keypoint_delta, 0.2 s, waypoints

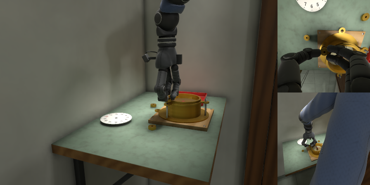R 91 193 687, 0 100 0, 46 0 89, 14, tips 0 -19 158, 15 18 160, -15 18 161. Base. Camera 279, -1 23 97, 100 3 0

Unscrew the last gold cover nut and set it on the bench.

R500496498513500510487500489t500508496i500491495m500492495 B500500500
